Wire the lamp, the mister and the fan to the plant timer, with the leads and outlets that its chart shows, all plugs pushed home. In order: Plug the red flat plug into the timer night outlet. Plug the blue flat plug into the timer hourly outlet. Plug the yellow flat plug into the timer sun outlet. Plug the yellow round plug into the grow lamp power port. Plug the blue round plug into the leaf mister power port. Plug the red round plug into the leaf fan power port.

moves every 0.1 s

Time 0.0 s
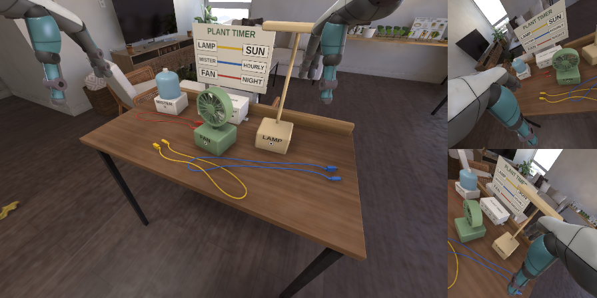C542 R553537351500600500507500600119t521486652i530630654m506630655e648525278 L428534344500600500493500400119t522514652i530370654m506370654e339536265

hold
Li499500500m500502500
Li497500500m500524498
Li495500500m500553482
Li494500499m502565454
Li495500499m503547449
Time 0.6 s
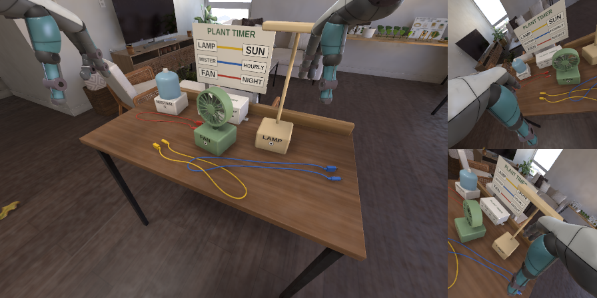C542 R553537351500600500507500600119t521486652i530630654m506630655e648525278 L428534344500600500493500400094t522514652i525372654m506426633e339536265

Lm502520465
hold
Lm500502492
Li499501500m500500494
L504506506500501497500t500497501i499504500
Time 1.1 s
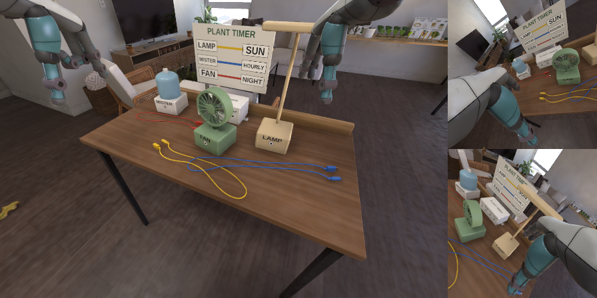C542 R553537351500600500507500600119t521486652i530630654m506630655e648525278 L428534344500600500493500400082t522514652i522377655m508446594e339536265

L510516515500503493500t500493502i500506500
L515524522501504491500t500490501i500506499
L516527525501504490500t500489500i500506498
L516527525501504489500t500490500i500506499
L516526524501504489500t500490500i500508500
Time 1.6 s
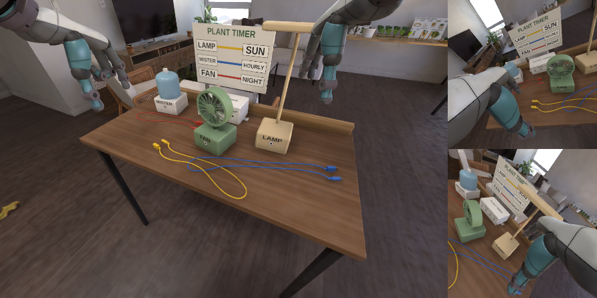C542 R553537351500600500507500600119t521486652i530630654m506630655e648525278 L435545354515599500487502401062t522500653i522389654m508445593e339542266

L517526523501505489500t500490500i500510500
L517526524500505489500t500489500i500511500
L516527524500504489500t500490500i500510500e502513502
L516527525500504489500t499490500i500510500
L516527524500504489500t500490500i501510500
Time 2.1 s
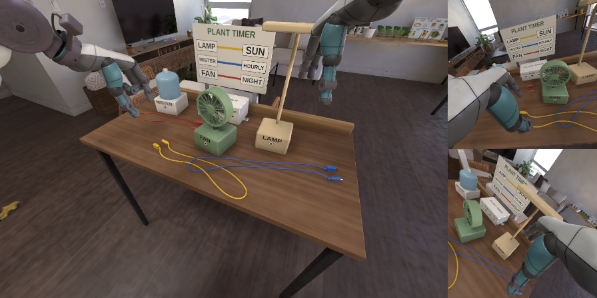C542 R553537351500600500507500600119t521486652i530630654m506630655e648526278 L445559367532595498479505402038t521484653i522405655m508446593e341549269

L516528524500504488500t500491500i500505500
L516528524500504489500t500496500i500501500
L516528524500504489500t500493499i501509499m500500498
L517528524499504489500t500500499i500502500m501500500
L516528524499504489500t500498500i500501500m500500501e511520512
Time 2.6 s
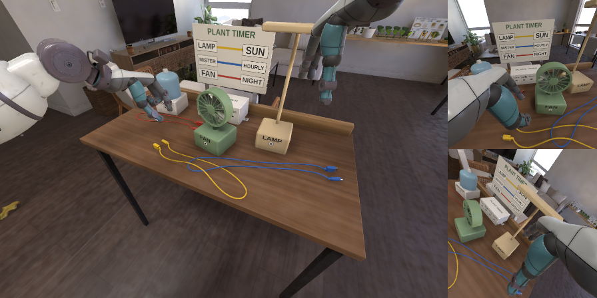C542 R553537351500600500507500600119t521486652i530630654m506630655e648526278 L454572379550586493473508404023t521474653i523414654m509446592e346560274

L516528524499504489500t500495499i500504499m500500501e513520513
L516528524499504489500t501483497i502516496m500500497e515522514
L516529524499504489500t500499500i500498500m500500501
L516530523498504490500m500500501
L516530523498503490500
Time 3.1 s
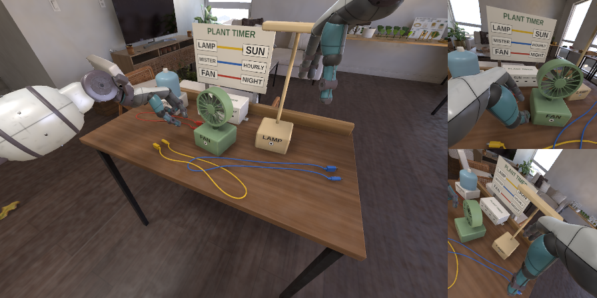C542 R553537351500600500507500600119t521486652i530630654m506630655e648525278 L463586391564575485466510406018t521469652i523415654m509446593e355571282

L516529522498503491500t500503501i499497501
L514529520499503492500
L512527517499502494500
L510523514499501496500
L508519510
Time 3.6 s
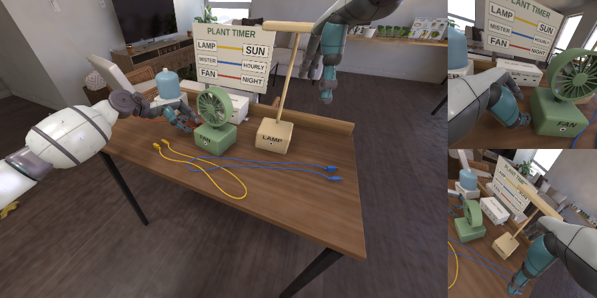C542 R553537351500600500507500600119t521486652i530630654m506630655e648525278 L470600401572566479463512408023t521472653i522412655m509446593e366584289

L505513506e505503504
Le500499501
hold
hold
Lt500497500i501499500
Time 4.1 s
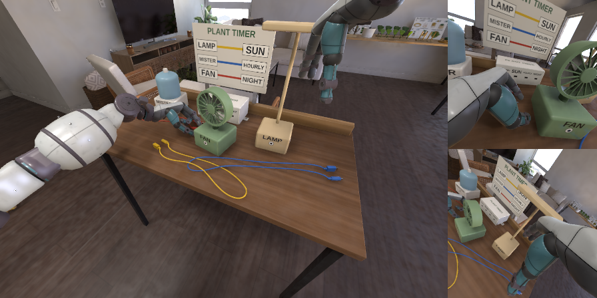C542 R553537351500600500507500600119t521486652i530630654m506630655e648525278 L472603402572566480463512408023t521472653i522412655m509446593e368585290

Lt501486501i505491500
Lt502481499
Lt503479497i506493500
Lt503480495
hold
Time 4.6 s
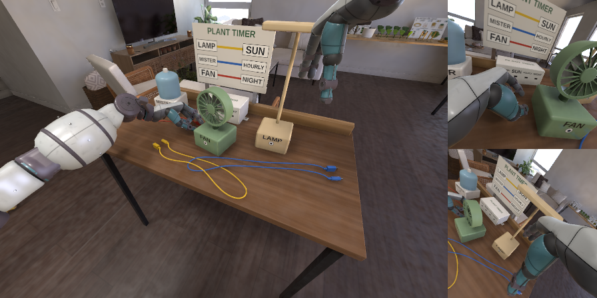C542 R553537351500600500507500600119t521486652i530630654m506630655e648525278 L472603402572566480463512408003t524448651i529402655m509446593e368585290

hold
hold
hold
hold
L504501497500501500500
L508501493500503500500
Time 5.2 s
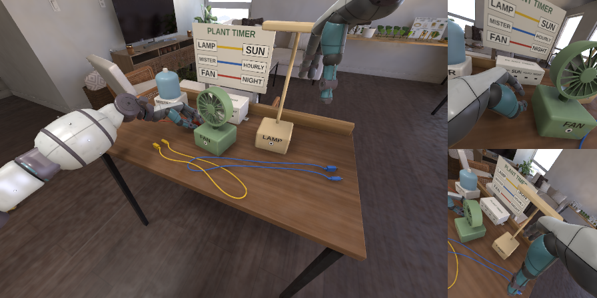C542 R553537351500600500507500600119t521486652i530630654m506630655e648525278 L472603402572566479463512408000t525441649i530402655m509446593e368585290

L510502491501504500500
L509501492501504500500
L509502492500504501500
L509502492500504501500
L510501491
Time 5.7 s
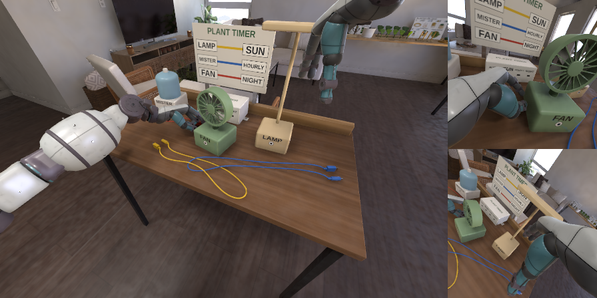C542 R553537351500600500507500600119t521486652i530630654m506630655e648525278 L477604397570567475456512411000t525441649i530402655m509446593e369586290

L510500491
L512501490t501502501
L512501489t502504502i501502499
L512501488t502506503i501504499
L512501489t502509504i501505499
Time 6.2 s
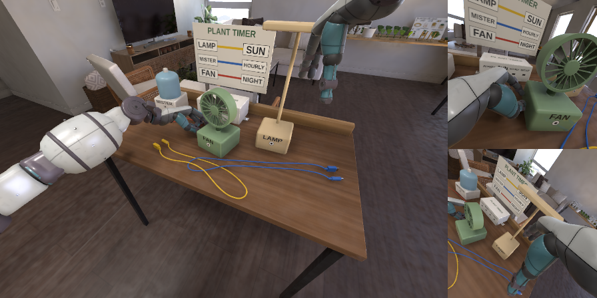C542 R553537351500600500507500600119t521486652i530630654m506630655e648525278 L481604393570567475456513411000t523439648i530402654m509446593e368587289

L510501491t502510504i501505499
L508502492t503510504i501503500
L506502494t504508503i501501501
hold
Lt504495498i499496501
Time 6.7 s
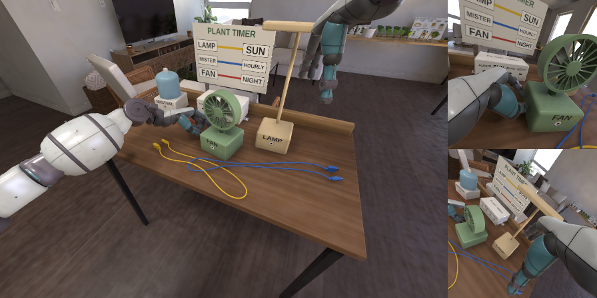C542 R553537351500600500507500600119t521486652i530630654m506630655e648525278 L483604391570567475456513411000t523445651i531406654m509446593e368587288

Lt505491496i498492501
L501501500499500500500t505487494i497490500
L490497509500495500500t505488494i499497500
L478494519500489500500t503494497i501503500e489489494
L471493523500484500500t499504502e485486492
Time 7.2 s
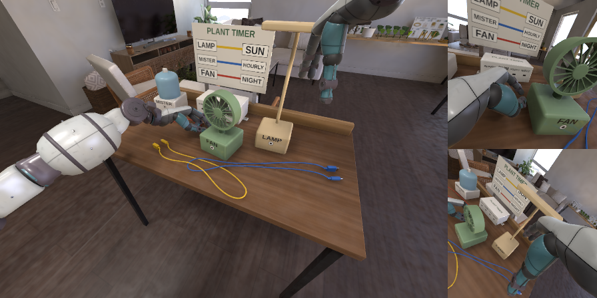C542 R553537351500600500507500600119t521486652i530630654m506630655e648525278 L479603394572567480463512408000t528431645i529399655m509446593e366585288

L472495524500482500500t498508504i501504499e485487491
L473497524500481500500t498508504e486489491
L474498525501481500500i500501500e489489493
L474499526501481500500e491491495
L475500525501482500500
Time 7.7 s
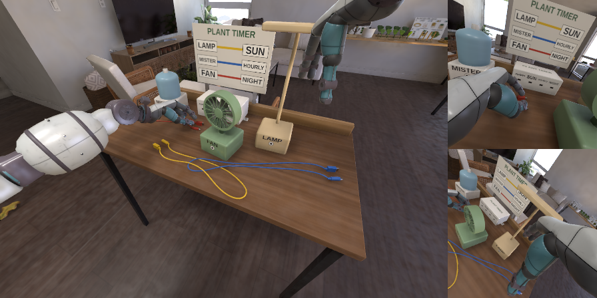C542 R553537351500600500507500600119t521486652i530630654m506630655e648525278 L465601409575566504494512401000t526440649i530402655m509446593e360580284

L479504520500486500500
L485504515500491500500
L493504508
L498502503
hold
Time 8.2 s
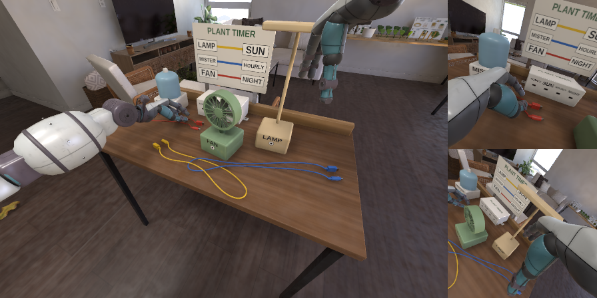C542 R553537351500600500507500600119t521486652i530630654m506630655e648525278 L459602416574566514508512401000t526440649i530403655m509446593e360579284

hold
L510502501
L520505502
L526509502
L524513502
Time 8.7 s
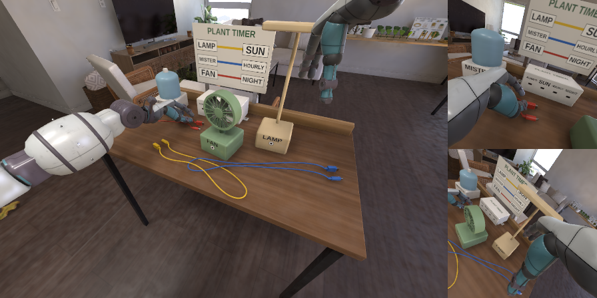C542 R553537351500600500507500600119t521486652i530630654m506630655e648525278 L465604416574566514508512401000t526440649i530403655m509446593e363582287

L519517502
L514519502e509508505
L508515501
L503511500t498502501
Lt495505502
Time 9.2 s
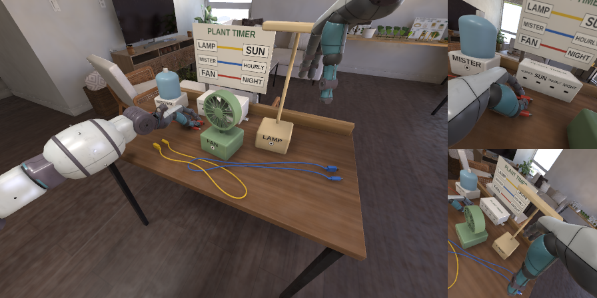C541 R553536351500600500507500600119t521486652i530630654m506630655e648525279 L471610417574566515508513401000t530437648i530403655m509446593e367585289

Lt491509503
Lt488513504
Lt486516505
Lt485518505
L501507500t486520506
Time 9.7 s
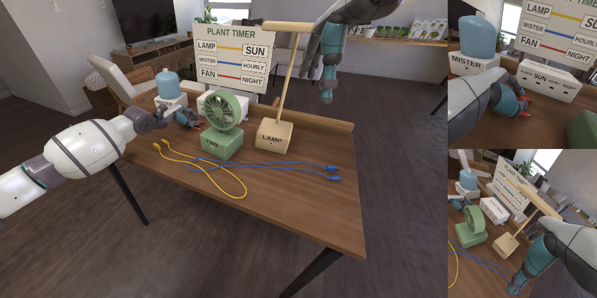C541 R553537351500600500507500600119t521486652i530630654m506630655e648525279 L471610417574565515508513401000t527439648i530403655m509446593e367585289

L501505499t486521506
L501505499
Lt488518504
Lt489515503
Lt490511502
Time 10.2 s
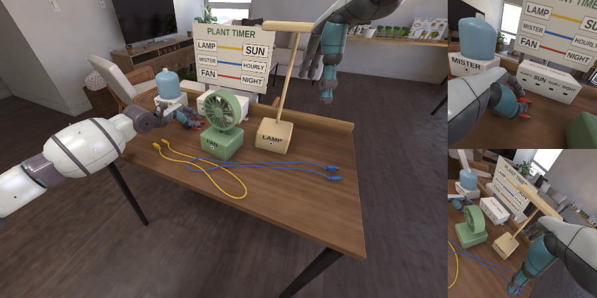C541 R553537351500600500507500600119t521486652i530630654m506630655e648525279 L471608418574565515508513401000t524444650i530403655m509446593e367585289

Lt493508502i500508500
Lt499499500i501508502
Lt505476486i501508501
Lt504475485i500510500
Lt502480488i499512499
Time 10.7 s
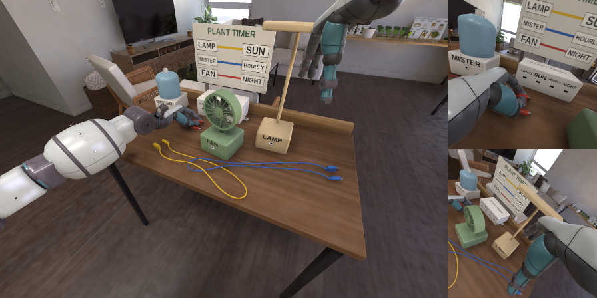C542 R553537351500600500507500600119t521486652i530630654m506630655e648525278 L472610417574566514508512401000t528430642i531406657m509446593e367585289

Lt502485491i499514499
Lt503485490
hold
hold
L500501500
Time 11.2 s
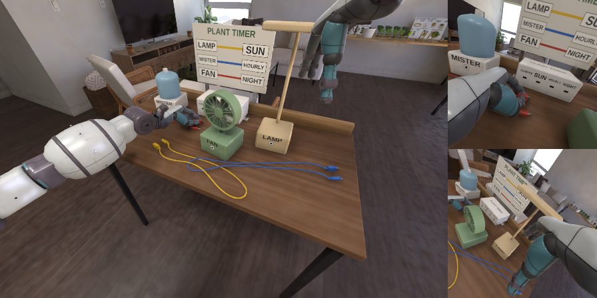C542 R553537351500600500507500600119t521486652i530630654m506630655e648525278 L472610417574566514508513401000t528428642i531406657m509446593e367585289

Lt502488491
hold
hold
Lt498511506i498492498
Lt496517509i496492498
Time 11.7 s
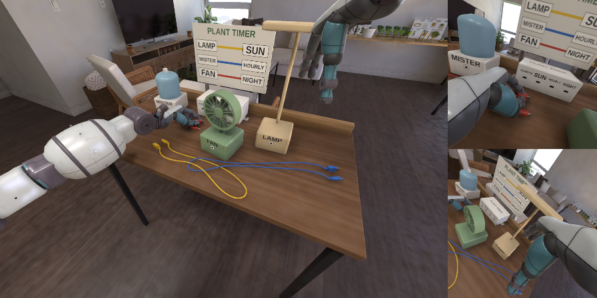C542 R553537351500600500507500600119t521486652i530630654m506630655e648525278 L472610417574566514508513401000t527432643i530403656m509446593e367585289

Lt496522511i495492498
Lt495519508i498495498
Lt496512505i502502499
Lt496503500i503504500
Lt496499497i502504500
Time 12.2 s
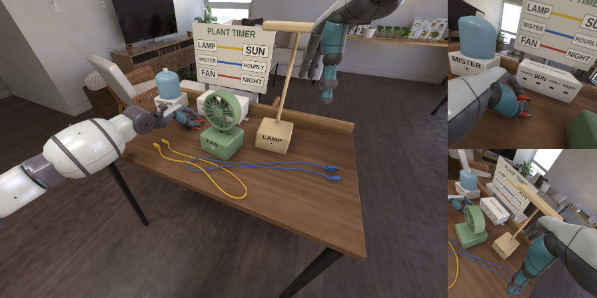C542 R553537351500600500507500600119t521486652i530630654m506630655e648525279 L471609417574566515508513401000t527440648i529401655m509446593e367585289

Lt495497497i501503500
Lt496493495
Lt497489493
Lt498487492
Lt499487492
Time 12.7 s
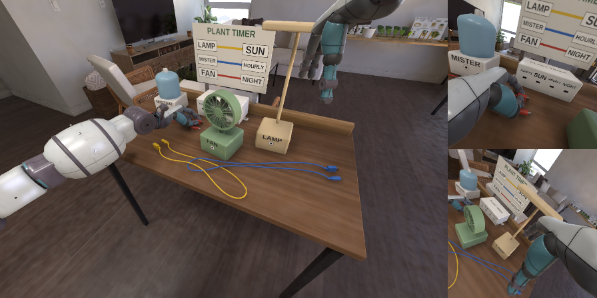C542 R553537351500600500507500600119t521486652i530630654m506630655e648525278 L472610417574566514508512401000t525427639i530402655m509446593e367585289

Lt500492495
L500498501t500496500i500502500
L499496502t500502504i500504500
L498496503t500508507i500505500
L497499502t499512508i499506500
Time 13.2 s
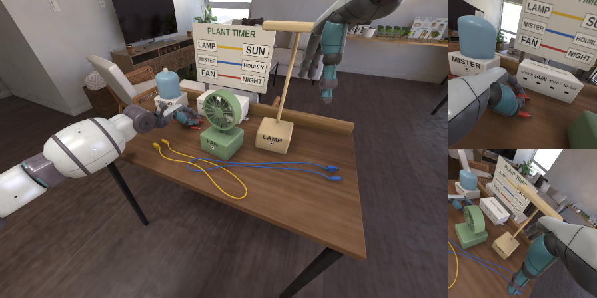C542 R553537351500600500507500600119t521486652i530630654m506630655e648525278 L471609418574566514508512401000t525432645i530403655m509445593e367585289

L497502501t499513506i499505499
L499504500
Lt500500498i501494500
Lt500500498i502489500
Lt499499498i501491501
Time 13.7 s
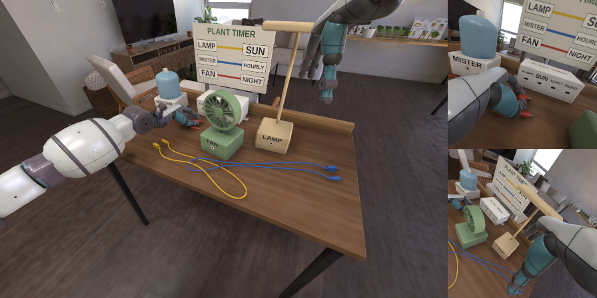C542 R553537351500600500507500600119t521486652i530630654m506630655e648525278 L470610418574566514508512401000t527436645i531399654m509446593e367585289

Lt499496496i500500501
Lt498496499i499506500
Lt499499501i500511501
Lt502488496
Lt503484492i501508501
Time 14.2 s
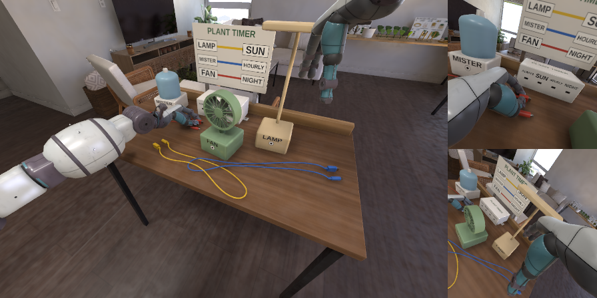C542 R553537351500600500507500600119t521486652i530630654m506630655e648525278 L470610418574566514508512401000t527429643i531404656m509446593e367585289

Lt503482490i501508501
Lt503483490
Lt502487492i499511500
Lt501490494
Lt500495497
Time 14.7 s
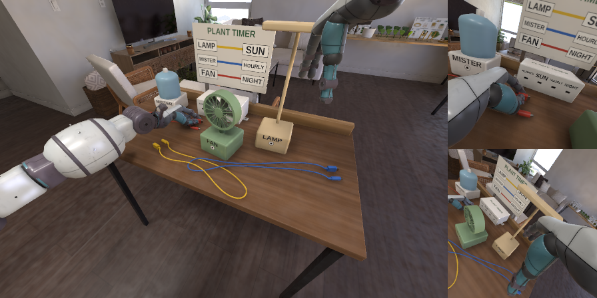C542 R553537351500600500507500600119t521486652i530630654m506630655e648525278 L471610418574566514508512401000t527424642i532401658m509445593e367585289

Lt500499499
hold
hold
hold
L500489500
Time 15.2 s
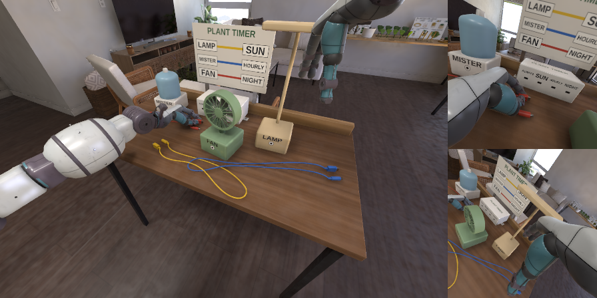C542 R553537351500600500507500600119t521486652i530630654m506630655e648525278 L471610418574566514508512401000t526427643i532405658m509446593e367585289

L500477500
L501469500496497501500
L502471499492493502500
L504475500489490503500e505484513
L504481500487489503500
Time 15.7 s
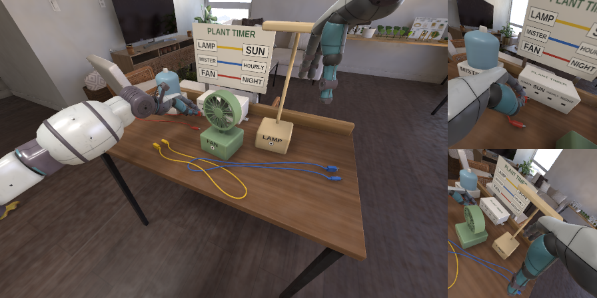C542 R553537351500600500507500600119t521486652i530630654m506630655e648526278 L471597418570570514519501402000t526428643i532405658m509446593e367580292

L504482500486488503500
L505483499485487502500
L506483499486487502500
L507484499486488501500
L507484499486488501500
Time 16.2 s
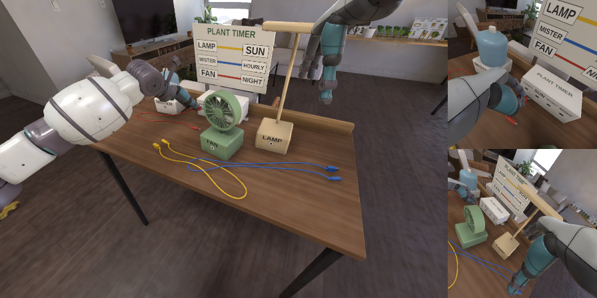C542 R553537351500600500507500600119t521486652i530630654m506630655e648525278 L474589417567574511540477411000t526428643i532405658m509446593e374574301

L508484499485488500500
L509485499485488499500
L510486499485488498500
L511488498486488498500
L512488498486487497500e520487517
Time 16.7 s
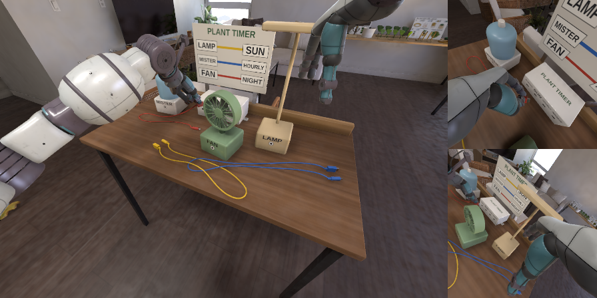C542 R553537351500600500507500600119t521486652i530630654m506630655e648525278 L479581416567574507557455431000t526428643i532405658m509446593e383568310

L514490498486487496500e520488516
L514491498486488496500
L515494498487488495500
L515495498487488494500
L515498498487488494500
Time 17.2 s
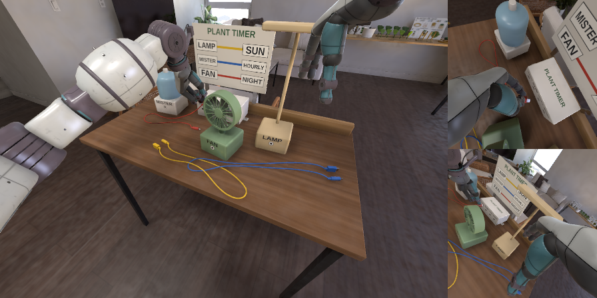C542 R553537351500600500507500600119t521486652i530630654m506630655e648525278 L486577415573568506564435459000t526428643i532405658m509446593e393565317

L516499498488488494500
L516502498488488493500
L515505497488488492500
L514508497489487491500
L513510498489487491500
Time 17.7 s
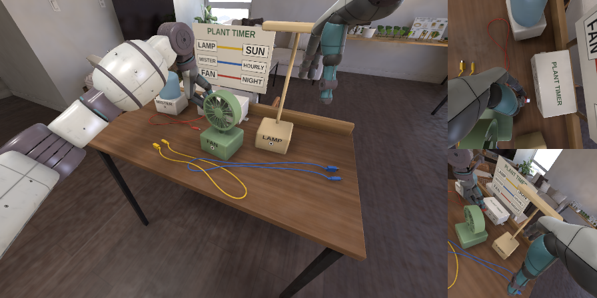C542 R553537351500600500507500600119t521486652i530630654m506630655e648525278 L494579414580559511560420489000t526428643i532405658m509446593e402568320

L512512499490488490500
L512512498490488489500e505514498
L509515499491488489500
L508515499491488489500
L506517499492487488500
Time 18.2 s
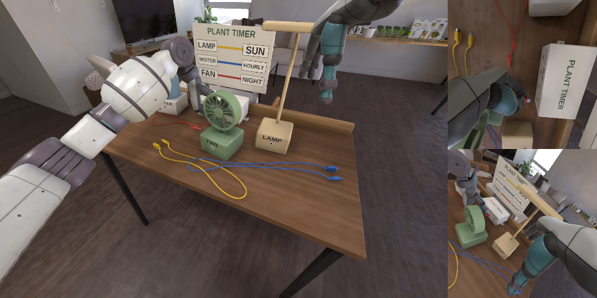C542 R553537351500600500507500600119t521486652i530630654m506630655e648525278 L500586414587545520542411515000t526428643i532405658m509446593e405576319

L505518499492487488500
L504522500493489489500
L504524501495491491500
L503517501498494494500
L502506501
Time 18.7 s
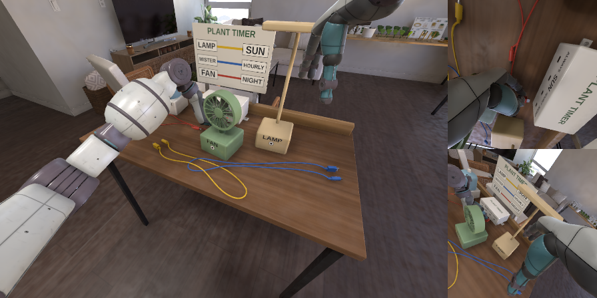C542 R553537351500600500507500600119t521486652i530630654m506630655e648525278 L502595414589533531524407529000t526428643i532405658m509446593e404587313

L501499501
hold
hold
hold
Lt504485488
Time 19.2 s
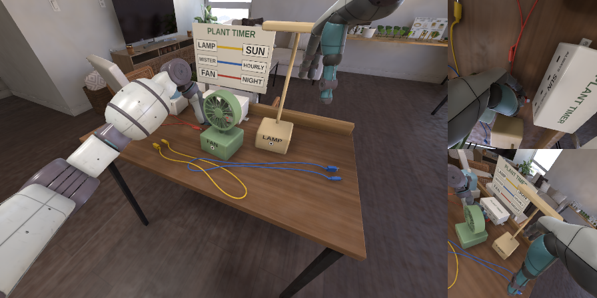C542 R553537351500600500507500600119t521486652i530630654m506630655e648525278 L502595414589533531524407528000t526428643i532405658m509446593e405588314

Lt505484486
L500500500t504486488
Lt502491493i499512499
Lt501495496
Lt501495497
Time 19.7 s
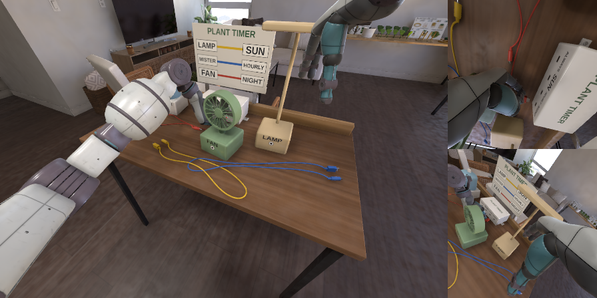C542 R553537351500600500507500600119t521486652i530630654m506630655e648525278 L502595415589533531525407528000t528422638i532402658m509446593e405588314

hold
hold
hold
L494499502504503503500
L489498503509507505500
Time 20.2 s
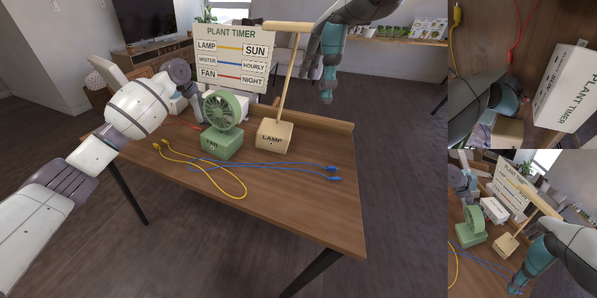C542 R553537351500600500507500600119t521486652i530630654m506630655e648525278 L501595415589534530528407524000t528422638i532403658m509446593e404587314

L488498503512509506500
L491500501513510507500
L492501500514510508500
L493502500514510507500e486495495
L493502499513509507500e486496495
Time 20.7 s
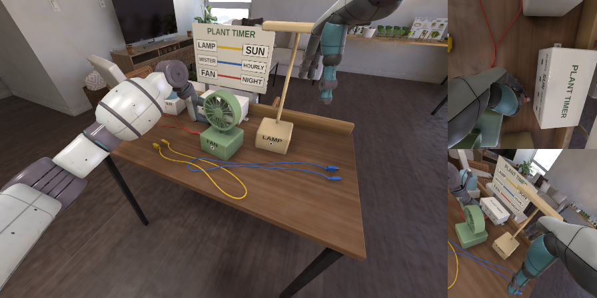C542 R553537351500600500507500600119t521486652i530630654m506630655e648526278 L496595415589539523541409495000t528423639i531403658m509446593e398585312

L492502499513509507500
L493503498514510507500
L493503499514510507500
L494503498513510507500
L493503498513509507500
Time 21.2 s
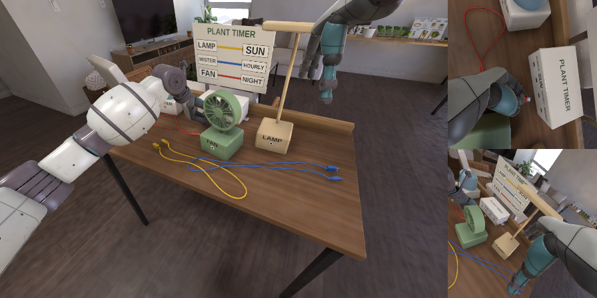C542 R553537351500600500507500600119t521486652i530630654m506630655e648525278 L493597414587546517549420466000t528423639i531403658m509446593e392585309

L493503498514509507500
L494504497514510507500
L495504497514510507500
L496504497513510507500
L495504498513510507500e487498492
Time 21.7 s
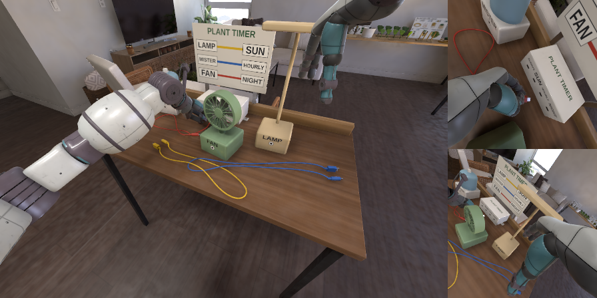C542 R553537351500600500507500600119t521486652i530630654m506630655e648525278 L490599413583554514550438439000t528423639i531403658m509446593e386585304

L495503498514509507500
L496503498514509507500
L496504497513510507500
L497504498513510507500
L497504498514510507500
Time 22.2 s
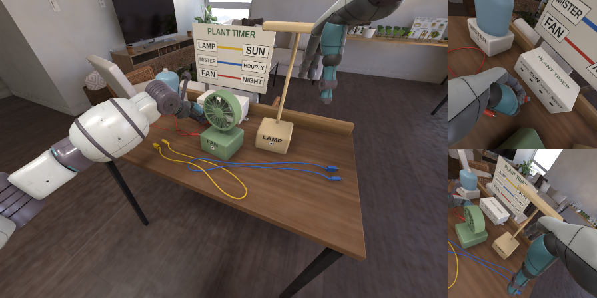C542 R553537351500600500507500600119t521486652i530630654m506630655e648525278 L488601411578561513544462418000t528423639i531403658m509446593e380585300

L498504498514510507500
L498504498513510507500
L499503498513510507500
L498503498513509506500e490498492
L499504498514509506500
